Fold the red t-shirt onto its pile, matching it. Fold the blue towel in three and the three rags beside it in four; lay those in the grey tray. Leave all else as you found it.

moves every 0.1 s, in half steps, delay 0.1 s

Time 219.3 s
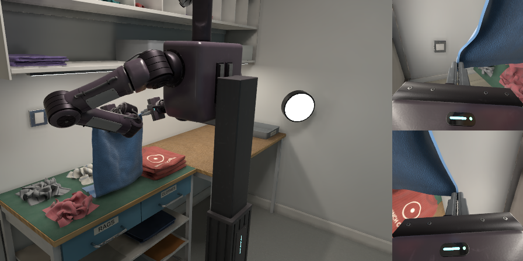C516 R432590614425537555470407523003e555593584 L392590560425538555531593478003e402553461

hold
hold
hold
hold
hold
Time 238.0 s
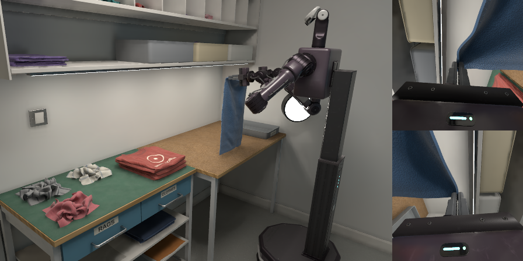C516 R593551767421513560490401508003e700596733 L552550713420513559511599492003e579570609

R476542522495498493500 L479542517495500493500e504494481
R469542525496498495500 L470542522495500493500
R467540526496500495500 L466542524495500493500
R465540526496500495500 L464540525496500495500
R465540526496498495500 L466540524496500495500
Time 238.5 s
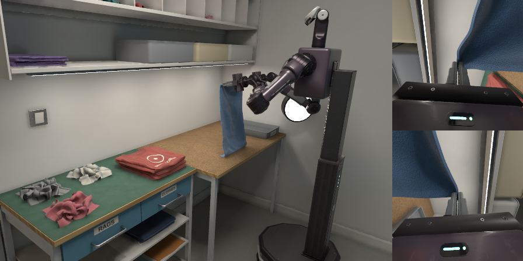C516 R585562774422521558484402513003e702595737 L544562718421521557517598487003e580570605

R467540526495498493500 L467538526496502495500
R469540525495500493500 L470540527496502495500
R467540526496500495500 L470542527497500493500
R467542526496500495500 L469542525497500493500
R466542524496500495500 L467542526496500495500
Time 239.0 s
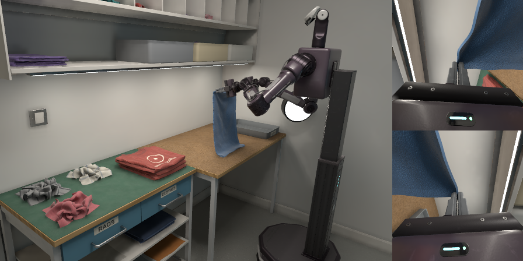C516 R574574782423528557478404517003e698595738 L533574726422527557522596484003e581572607

R468542523495500493500 L469542525496500495500
R469542525495500493500 L469540525495502493500
R469542525495500493500 L469542525495502493500
R469542525496500495500e464494497 L467542526495500493500
R466542524495500493500e463494497 L467540526495500493500
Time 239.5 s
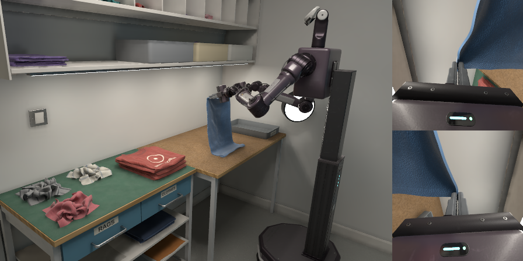C516 R564587789425535556472406521003e690594739 L524587733424534556528594480003e583576614

R466542524495498493500e460490503 L468540523495500493500
R469542525495498491500e459488505 L468542523493500492500
R468542523495500491500 L467540526493500492500
R468542523495500491500 L469542525495500491500
R468542523493500492500 L469544525495500491500
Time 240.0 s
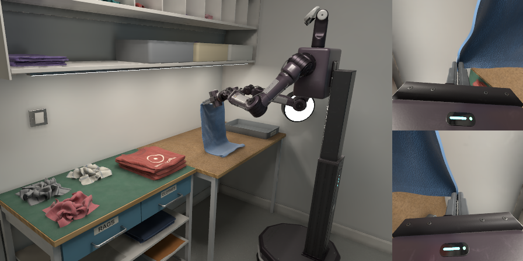C516 R554599796427543554465410525003e681592739 L514599741427543553534590475003e583578624

R469542525493500492500 L466540524492500490500
R467542526495500491500 L468540523492500490500
R469540525494500490500 L468542523495500491500
R470540522492500490500 L469540525495500491500
R474536521495500491500 L474534521495500491500
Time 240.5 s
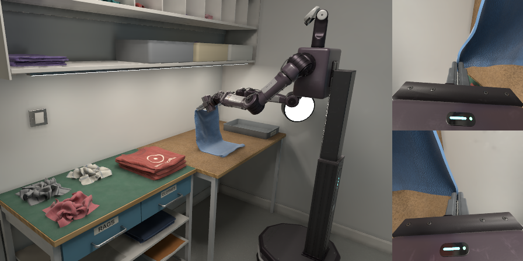C516 R544611803431552551458415531003e669586742 L504612748431552550542585469003e582577637

R479528517496500495500 L478528515495500493500
R485520510497500497500 L485520510496500495500
R491512505497500497500 L493512505
R499504503 L501504502
L502498499
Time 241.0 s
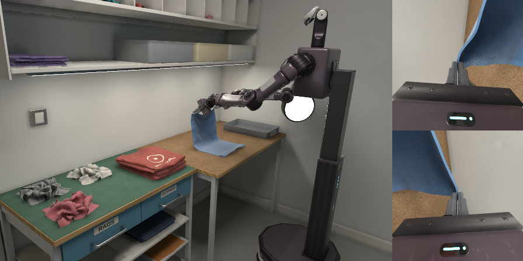C516 R539618807434557548454418534003e660579745 L498618752434557549546582466003e582574647

L502496499499500498500
hold
hold
hold
hold
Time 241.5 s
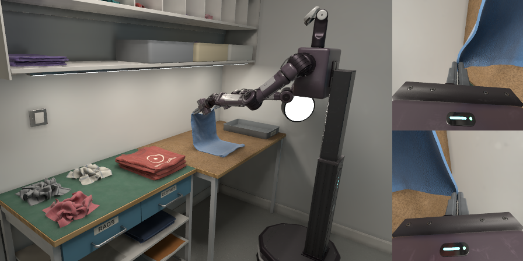C516 R539618807434557548454418534003e659579745 L498618752434557549546582466003e582573648

R504496499 L503498497
R506496500
hold
hold
R502496499
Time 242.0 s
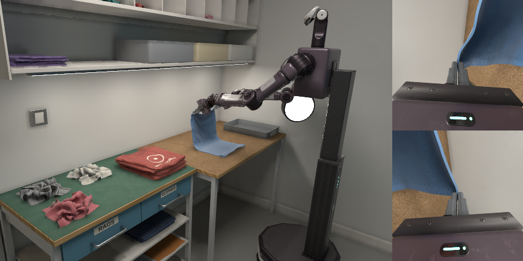C516 R539618807434557548454418534003e660579745 L498618752434557549546582466003e582573648

hold
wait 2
L503496497
R506498498
hold
R507498497 L506498498 B502500500
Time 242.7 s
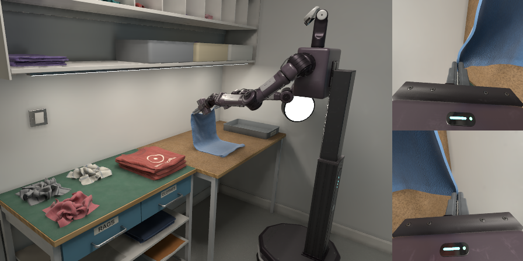C516 R539618807434557548454418534003e660579745 L498618752434557549546582466003e582573648

R507496497 L507498495 B503500500
R507498497 L509498495 B503500500
R509500495 L509498495 B504500500
R512498493 L510496494 B505500500
R514496492 L512496493 B506500500
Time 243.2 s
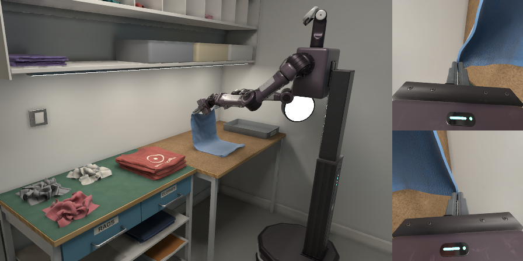C516 R539618807434557548454418534003e660580745 L498618752434557548546582466003e581574647

R514498492 L514498492 B506501500
R516498492 L515498490 B507501500
R518498491 L515498490 B508500500
R517498489 L517498489 B509500500
R517500489 L519498488 B509500500
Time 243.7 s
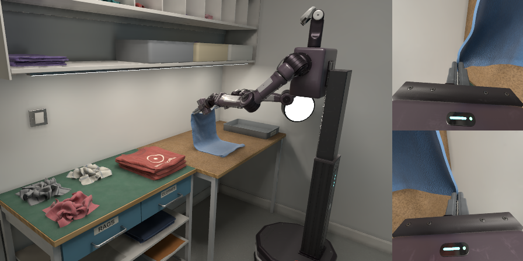C516 R540618807434557549454418534003e661583746 L498618752434557549546582466003e578576646

R519498488 L519498488 B510500500
R521498488 L521498488 B511501501
R521498488e509508490 L521498488 B511501501
R523498487e511510489 L520498486 B512500500
R524496484 L524498484 B513500500
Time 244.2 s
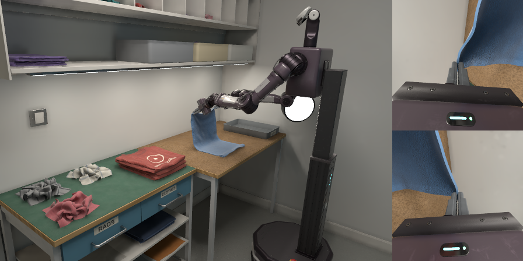C516 R539618807434557548454418534003e661587747 L498618752434557548547582466003e575578643

R525498488 L525498486 B513501500
R525500486 L525498486 B513501500
R526498484 L526498484 B514500500
R527498481 L525498482 B515500500
R528498483 L528498483 B515501500
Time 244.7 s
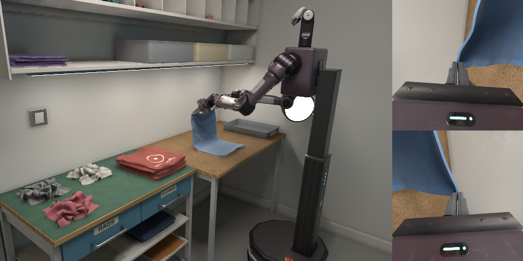C516 R540618807434557548454418534003e661590749 L498618752434557548547582466003e571580641

R528500485 L528498483 B515501500
R530500482 L528500483 B515501501
R529498480 L530498482 B516500501
R530498482 L530498482 B516500500
R530498484 L530498482 B517501500
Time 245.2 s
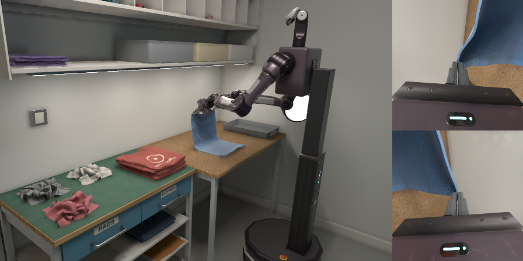C516 R539618807434557548454418534003e662593752 L498618751434557548547582467003e565581639

R530500484 L530500482 B517501500
R529498480 L529498480 B517501500
R531500480e521506488 L531498480 B517500500
R533498481e521506488 L531498481 B517500500
R531498481e521504492 L531500481 B517501501
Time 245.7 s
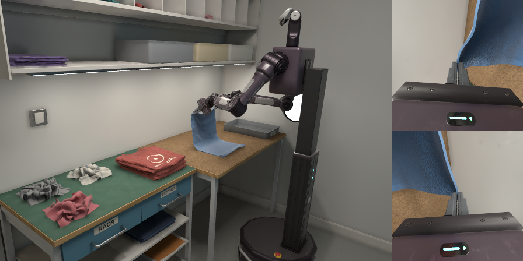C516 R540618807434557548454418534003e663595755 L498618752434557548547582466003e559581638

R531498481500502500500e521502494 L531498481 B517501501
R529498480e521502494 L530498482 B517501500
R529500480 L530500482 B517500500
R530500482 L531498481 B517501500
R531498481 L531498480498502501500 B517501500
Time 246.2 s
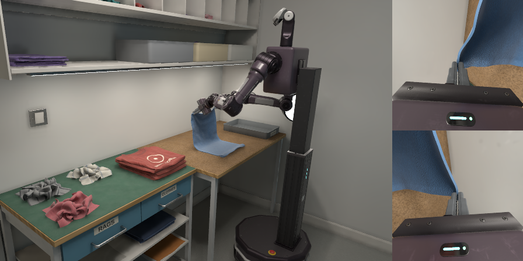C516 R539618807434557549454418534003e662596758 L498618752434557548547582467003e552581637

R531498481 L530498482 B516501500
R530498482 L528500483500500500500 B516500500
R530498482 L530500482 B516500501
R528500483 L528498483 B516500501
R526500484 L528498485 B515501500
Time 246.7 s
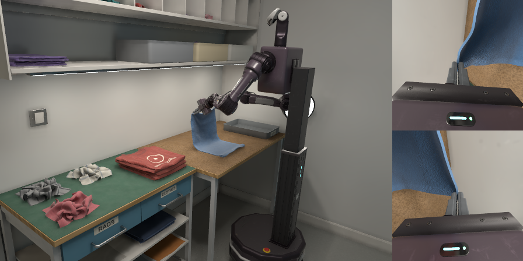C516 R540618807434557549454418534003e663596762 L498618751434557548546582466003e546579636

R526498484 L528498485 B515501500
R528498483 L525500482 B515501500
R528498483 L526500484 B514500500
R524500484 L527498486 B513500500
R525500486 L525496486 B513500500
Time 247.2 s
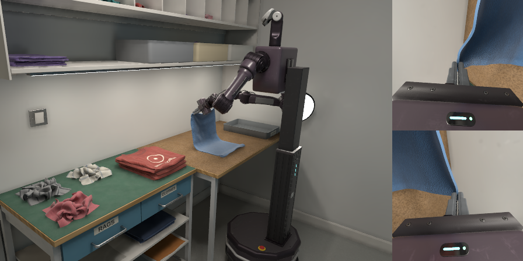C516 R540618807434557549454418534003e663595765 L498618752434558549546582466003e539578637

R525498486e515498490 L523498487 B513501500
R523498487 L521500488 B512501500
R519498488 L520500486 B511501501
R518498487 L520498486 B511500501
R519500488 L521498488 B510500500
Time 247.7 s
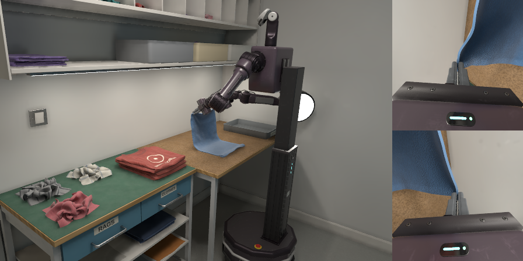C516 R539618807434557548454418534003e663594767 L498618751434557548546582466003e533576638

R518500491 L518500491 B509500500
R518498491 L519498493 B508500500
R515498490 L518498491 B508500500
R514500491 L514498492 B508501500
R512498493 L512500493 B507501500
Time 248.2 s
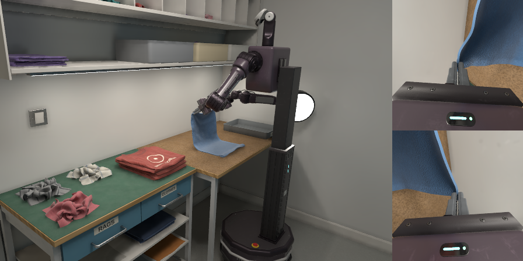C516 R540618808434557548454418534003e663593769 L498618752434557548546582466003e530576640

R511498494 L511500494 B505500500
R511500494 L511498494 B504500500
R511500494 L511496496 B504500500
R509498495 L509498496 B504500500
R506498498 L505500496
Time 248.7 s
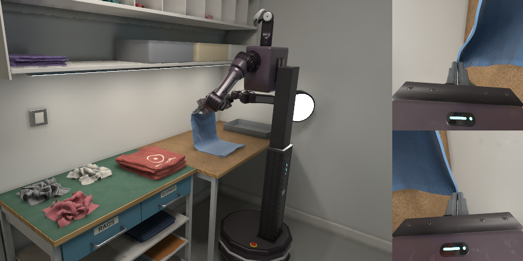C516 R540618807434557549454418534003e663593770 L498618752434557548546582466003e528576641

L504500499 B501500500
R504498499 L504498499
hold
hold
hold
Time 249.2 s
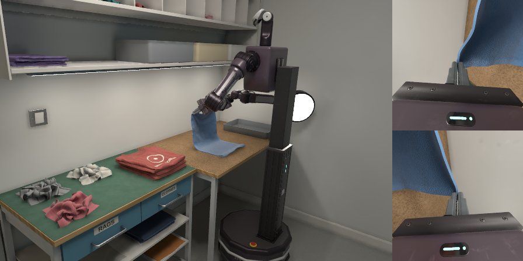C516 R540618808434557549454418534003e663592771 L498618752434557548546582466003e527576641

hold
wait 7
R502500499
R497504503 L499504503
R492512507499500498500 L491512505499500498500
R485520510499500496500 L485520512499500496500
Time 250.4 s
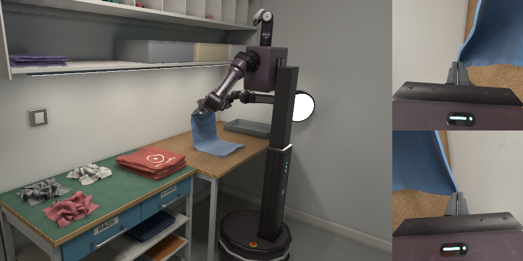C516 R539618808434557549454418534003e663592771 L498619752434557548546582466003e527576641

R480528514496500495500 L482526515496500495500
R475532518496500495500 L477530517496500495500
R473534519496500495500 L474534516496502495500
R473534519496500495500 L475536518496502495500
R475534518496498495500 L475536518498500494500
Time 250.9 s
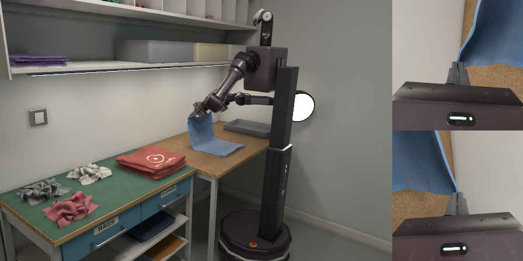C516 R533626812436561547451421537003e655595772 L491626756436561547549579463003e528578644

R475536518496498495500 L473534519498500494500
R473536519495500493500 L475536518495500493500
R473536519495500491500 L475536518493500492500
R474538516492500490500 L473536519492500490500
R474538516492500490500 L473536519492500490500
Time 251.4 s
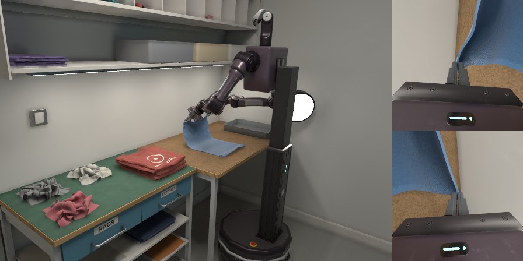C516 R525637818440567544446426540003e645596774 L483637762440567544554574460003e530582651

R477538517494500489500 L479538517494500489500
R486538509495500491500 L487538511495500491500
R501538502496500495500 L498538501496502495500
R519530488500500500500 L518530487
R534520476501500504500e528502483 L536522476501500502500
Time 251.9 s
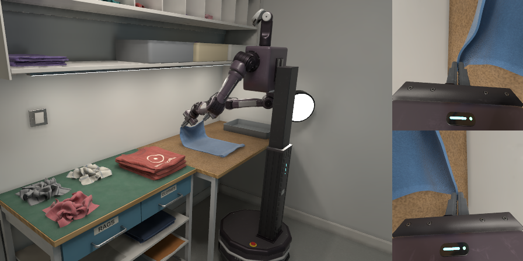C516 R519648822446574540440433544003e636597775 L478648766446574540559567456003e531586659

R541516472504500505500e535502480 L542516471504500505500
R541516472504500505500 L541516472504500505500
R539520472 L537520473501500504500
R536524476501500504500 L535522474501500504500
R535528478 L536526476501500504500
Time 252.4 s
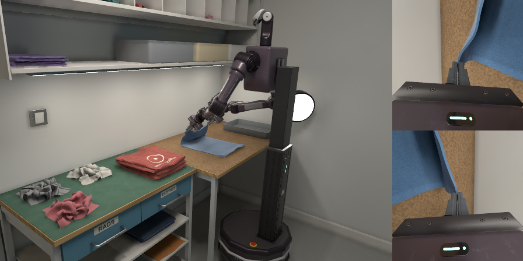C516 R529654814443571542443430542003e646597770 L488654759444571542557570457003e533585652

R535530474503500503500 L536530476503498503500
R535530474 L536532476
R536530476 L534530476501500504500
R534532476501500502500 L534530476
R532534477501500504500 L532532477501500502500
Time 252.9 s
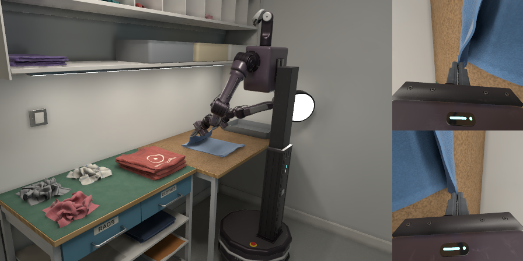C516 R538662808442569543444428541003e653596767 L497662752441569543555573459003e537586649

R531534480 L531534480501500502500
R531534480 L531536480
R527530481501500502500 L527532481503500501500
R522526485 L521526483
R517520487 L517518489
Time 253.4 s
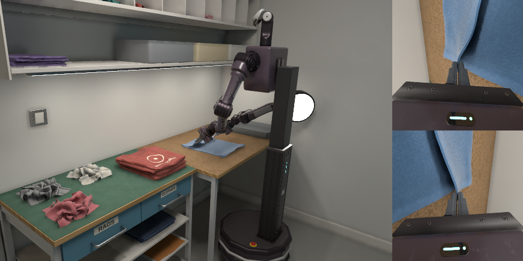C516 R546672802440567544446426540003e658595764 L505672746440567544554574460003e541588648

R512514491 L512512493
hold
hold
hold
hold
hold
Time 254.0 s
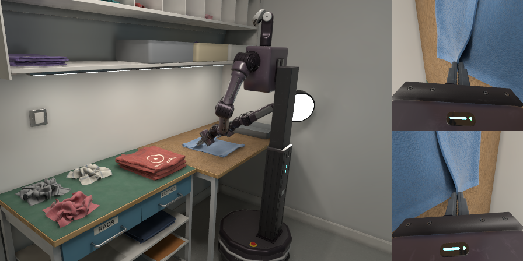C516 R548675800440567544446426540003e658594764 L507675744440567544554574460003e543588648

R500500500 L500500500
hold
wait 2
R506500498 L505500496
R511502496 L510502492
R516504492 L515504488
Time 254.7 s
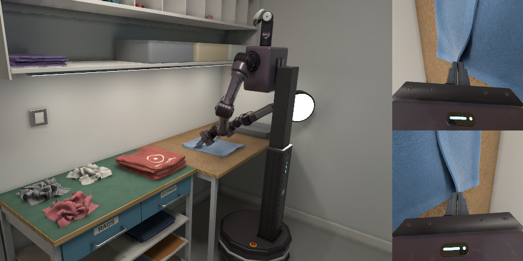C516 R549675800440567544446426540003e658595764 L507675744440567544554574460003e543589648

R519506488 L516506485
R522508485 L518508485
R522510485 L520508484
R521508488 L520508484
R517506489 L516506485
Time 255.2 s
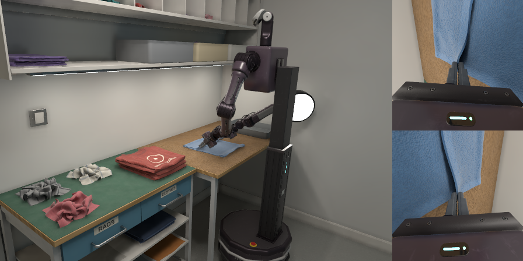C516 R554678797440567544446426540003e661594762 L512677740440567544554574460003e545589647

R514504491 L511504489
R509502495 L509502495
R506502498 L505502496
hold
hold
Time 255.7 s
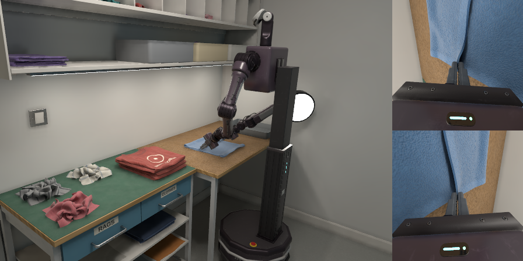C516 R556679795440567544446426540003e663593762 L514679738440567544554574460003e546589646

hold
L502498499
R500496500503500501513 L500496500501500502513
R499492503 L499492503
R497490503500500500500 L499490503
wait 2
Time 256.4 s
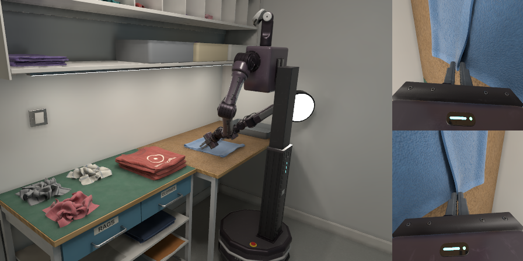C516 R556678796440567544446426539003e663593762 L513678738440567544554575461016e546588645

hold
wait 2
R505498496 L506498498
R514496491 L512496493
R522494485 L522494485
R531494480 L530494478
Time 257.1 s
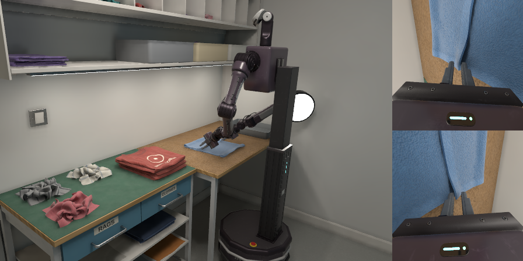C516 R556677795440567544446426540016e664593761 L514677738440567544554575461016e546588645

R536488476497500497503e528486485 L535488474496500495503e497488480
R537478473491500488500 L534478472491500488500
R535470474487500483507 L532470473487500483507
R536468476487500482500 L532468473487500482500
R536470478486500480509 L533470475486500480500
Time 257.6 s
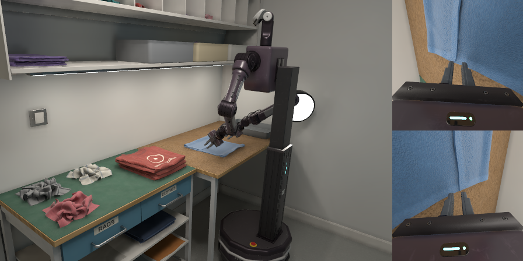C516 R565672788445574540441432544016e672588759 L523673731446574540559568456023e545584638

R536474476486500480500 L535476474486500480500
R534482476486500480500 L535480474486500480503
R534488476486500480500 L535488474486500480500
R534492476486500480500 L533492475486500480500
R536492476486500480500 L533492475486500480500
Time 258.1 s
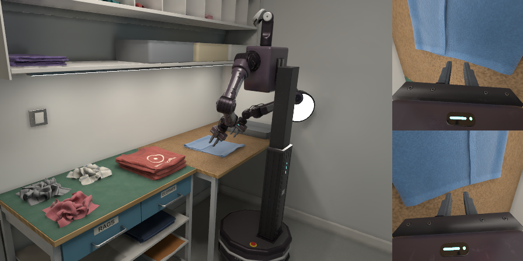C516 R575666782461587529429452552025e678585758 L532667724461587529571548448026e543578630

R536492476487500482504 L533492475484500480503
R534492476486500480500 L534490476486500480500
R534492476486500480505 L536490476486500480500
R534490476486500480500 L536492476486500480500
R534490476487500482500 L532492477487502482500
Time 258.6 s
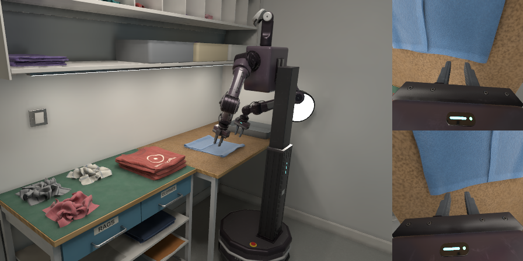C516 R584664775479596516422473557030e679584757 L541664717479596516578527443029e548576625

R529492480488500485500 L528492479488502485500
R524494484491500488500 L523492483489500489503
R517496489494500489500 L517496487492500490500
R509498495495500493500 L510498492
hold
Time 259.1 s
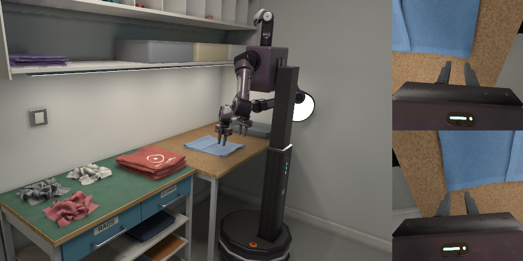C516 R591663770492600506420490559030e680583756 L547662711492599506580510441029e564580625

R502500499 L502498499500500500503
hold
L503500501
hold
hold
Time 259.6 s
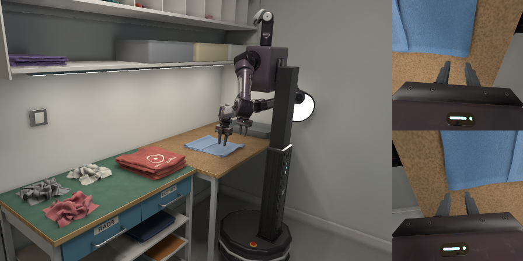C516 R591663770493600505419492559030e679583755 L547662711493600505580509441032e565580625

hold
R500504500 L500504500
R502516499e499518496 L500516500e501520502
R502532499e501536497 L502532499e503538501
R502544499e500544500 L502544499e500544500
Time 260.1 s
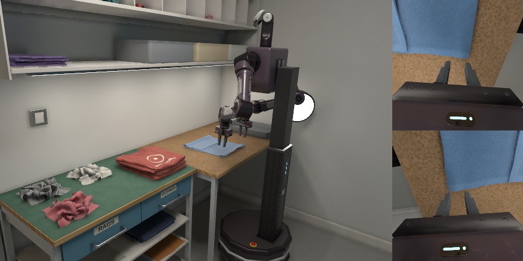C516 R591665770493600505419491559030e679585754 L547665711493600505580509441032e565582625

R503548501e499542496 L502548499e496542501
R501548502e499542496 L502548499e494542502
R502540499e501540502 L502540499e500542500
R502524499e503534507 L502524499e510536498
Le508518499
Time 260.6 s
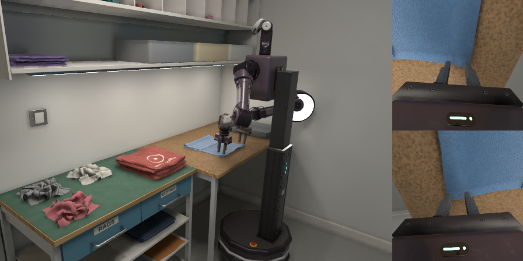C516 R591678770493600505420492559030e679597754 L547678711493600505580509441032e564594625

hold
hold
hold
hold
R504502499 L504500499499500498500
R507502495 L507502497
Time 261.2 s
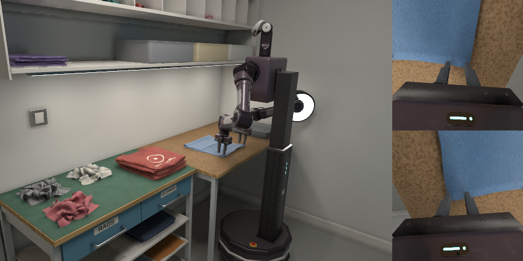C516 R591678770493600505419492559030e679599755 L547678711493600505580509441032e565596625

R511504494497502499500 L514504497497500497500
R512506493497502497500 L518506495497500497500
R516508492496500495500 L519506495499498496500
R516508492496500495500 L519508493496498495500
R511510494 L515510494497500497500
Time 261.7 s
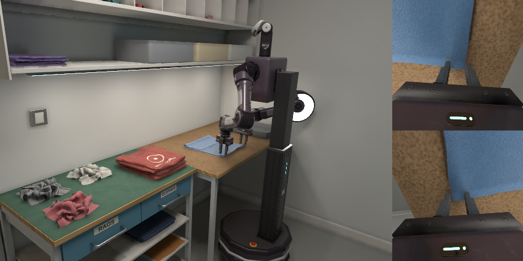C516 R594679769495600503420495559030e680598752 L551679710496600503581506441032e568597626

R506512498 L507512497
R502510499 L502510499
R502506499 L502506499
hold
hold
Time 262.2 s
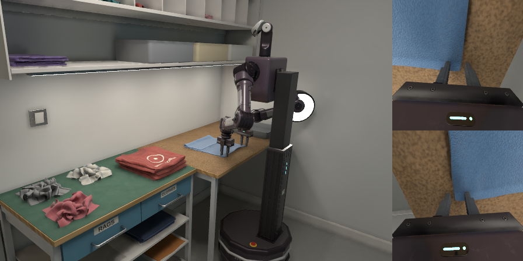C516 R595682768496600502420496560030e680598750 L553682709497600502581504441032e567597626

hold
R502502499 L500502500
R502504499 L500504500
R500506500 L500506500
hold
R502504499 L502504499
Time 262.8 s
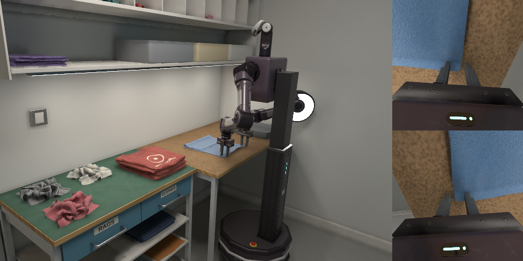C516 R595682768496600502420496560030e679598750 L553682709497600502581504441031e567597626

hold
hold
R500506500499500498496 L500504500499500498494
hold
R499504503499500498492 L499504503500500500492
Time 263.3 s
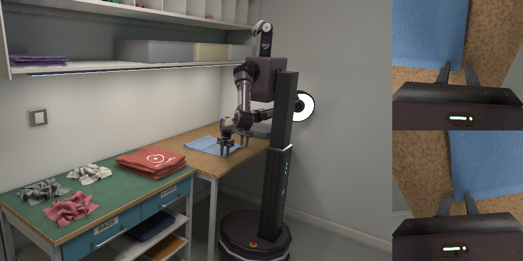C516 R595682768496600502420496560029e679598750 L553682709497600502581504441031e567597626

R497504503 L495504504
R497506503499500498492 L496504501499500498492
R497504503 L497504503
R499504503500500500492 L498504501497500499494
R497504503 L497504503
